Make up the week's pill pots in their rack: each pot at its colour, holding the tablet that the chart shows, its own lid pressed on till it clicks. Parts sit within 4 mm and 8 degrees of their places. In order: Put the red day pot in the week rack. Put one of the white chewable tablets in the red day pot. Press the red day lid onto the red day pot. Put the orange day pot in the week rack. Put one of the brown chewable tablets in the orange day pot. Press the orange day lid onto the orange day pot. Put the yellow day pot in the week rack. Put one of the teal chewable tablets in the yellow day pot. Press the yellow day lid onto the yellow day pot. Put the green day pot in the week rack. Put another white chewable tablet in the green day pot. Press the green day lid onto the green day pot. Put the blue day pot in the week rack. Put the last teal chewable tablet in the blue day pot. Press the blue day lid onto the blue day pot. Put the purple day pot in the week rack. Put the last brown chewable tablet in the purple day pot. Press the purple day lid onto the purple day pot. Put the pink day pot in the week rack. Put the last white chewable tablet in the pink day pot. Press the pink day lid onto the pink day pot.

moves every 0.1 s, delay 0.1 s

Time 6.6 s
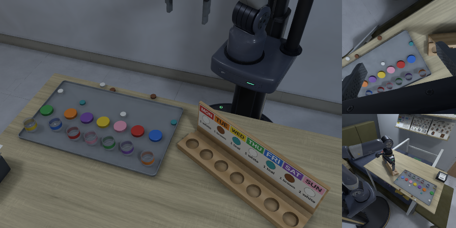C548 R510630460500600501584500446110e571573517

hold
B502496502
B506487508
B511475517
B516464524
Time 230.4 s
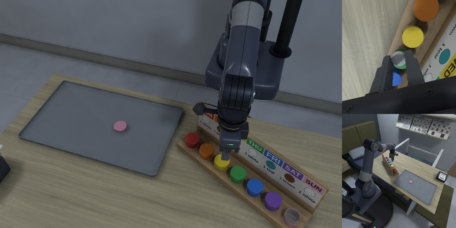C548 R540686372500600500506500600021e554593447

R542501467500488500500
R542502467500488499500
R542504467499488499500
R541507467499489500500
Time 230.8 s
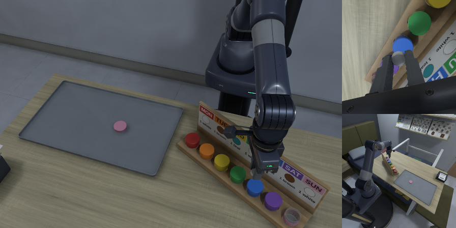C548 R556687359500600501490499599021e560599439

R541513468500492500500
R538518470500495499500
R529526478
R518531486499499500500
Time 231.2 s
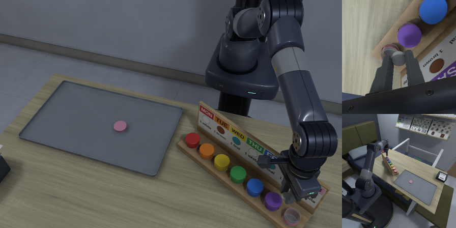C548 R573693345500600501477499597021e568614427

R508528494
R502520499
R499509501
R499502501
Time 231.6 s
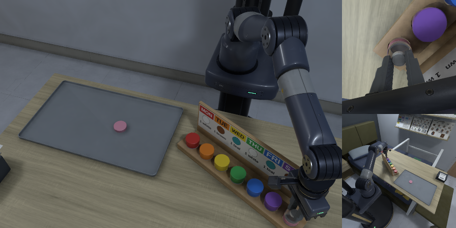C548 R578705341500600500476500597021e571623422

hold
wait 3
R498499502
hold
hold
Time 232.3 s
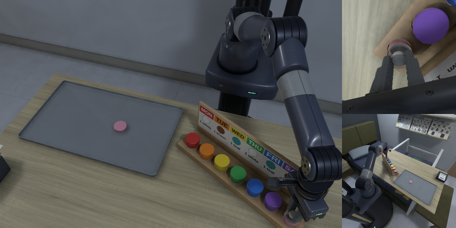C548 R578705341500600500476500597021e571623422

hold
R500498502
R500498502500500500507
hold
R500500501
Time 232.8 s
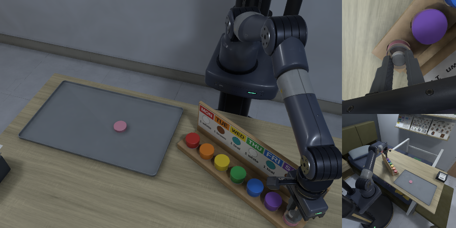C548 R578705341500600500477500597028e571622423

hold
hold
hold
R497485503
R493471506
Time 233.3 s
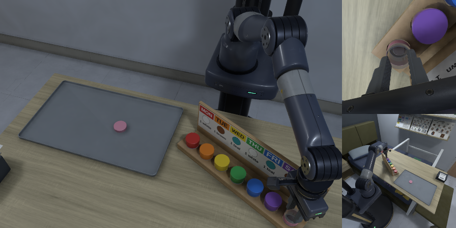C548 R578705341500600500476500597028e570621423

R481466514
R468472523
R459479528
R456485531500500500536
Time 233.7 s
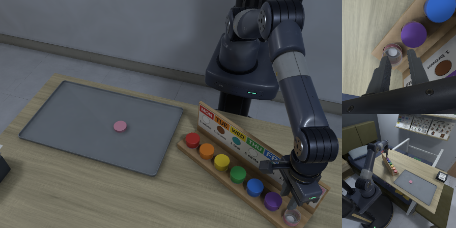C548 R571693347500600500477500597028e566612429

R455490531
R455493532
R455495532
R455496532
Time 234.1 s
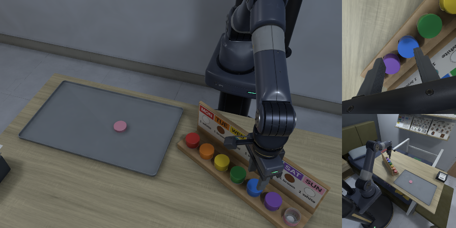C548 R549689361500600500476500597055e556597441

R455498532
R455499531
R454500532
R454501532
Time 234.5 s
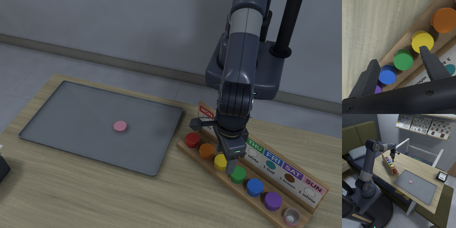C548 R529688375500600500476500597064e547591450

R455501531
R455500531
R455501532
R455501532
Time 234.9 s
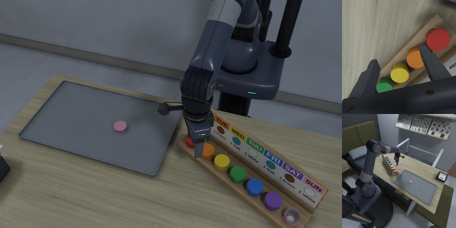C548 R512689386501600500476500597064e542589455

R456501531
R456502531
R455504531
R455505531
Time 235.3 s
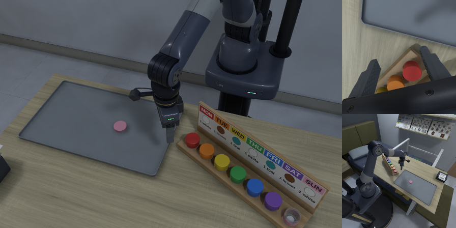C548 R493690400501600500476500597064e534588461

R455506531
R456507530
R456510530500500501500
R457513530
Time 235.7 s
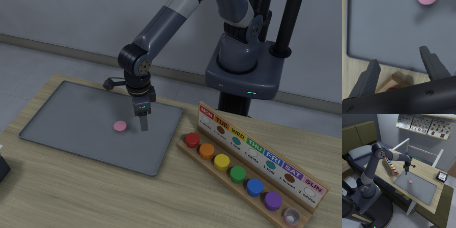C548 R473692413501600500476500597064e524590465

R460518528
R466522524
R478523516
R489519508
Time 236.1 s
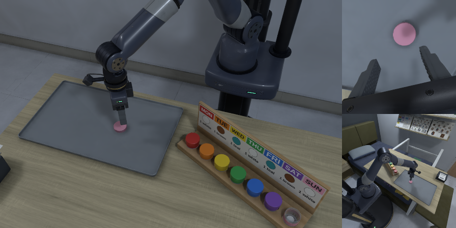C548 R456700425501600500476500597064e513596467

R496511503
hold
hold
hold
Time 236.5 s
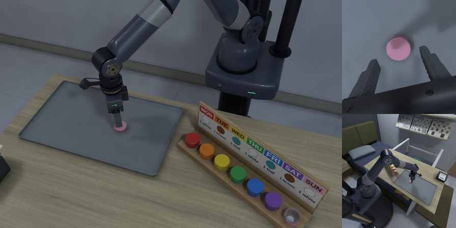C548 R453706427500600500476500597064e510599467

hold
hold
R502500500
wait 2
R501499500
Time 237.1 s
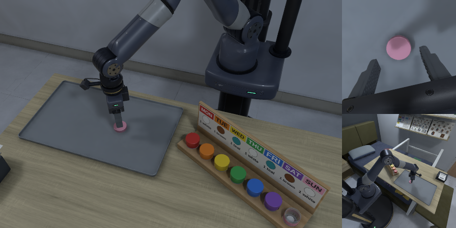C548 R453706427500600500476500597064e510599467

hold
R501501500
R500508501
R501517501
R501521501
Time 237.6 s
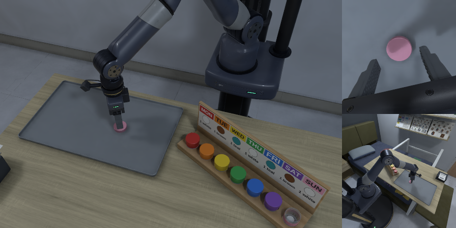C548 R453710427500600500476500597064e509600466

R501521500
R500516500
R500509501500501500473
R500504501
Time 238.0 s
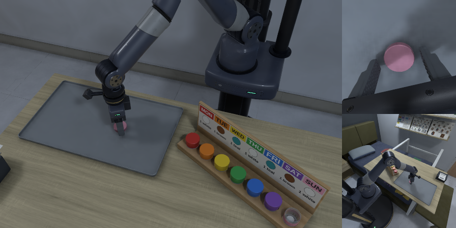C548 R453717427500600500477500597061e507603464

hold
hold
hold
hold
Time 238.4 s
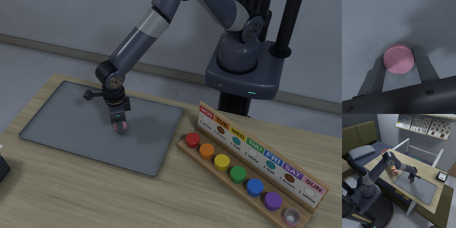C548 R453717427500600500477500597045e506604464

hold
R501490501
R501480501
R501476500
R501478500
R500487501
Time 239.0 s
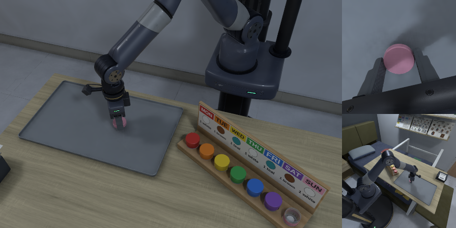C548 R453711427500600500477500597045e509600466

R500494501
hold
hold
R506487496
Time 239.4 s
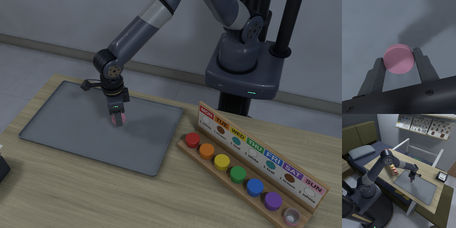C548 R453707427500600500477500597045e510599466

R514475491500499500500
R526471483
R537475477
R543480473
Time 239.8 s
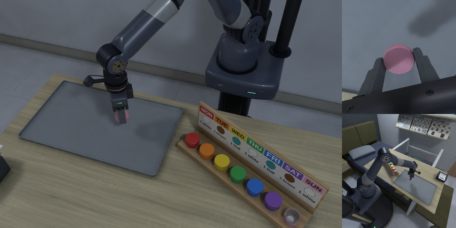C548 R459699423500600500476500597045e516595467

R544485472
R545488470
R544490471
R545492471
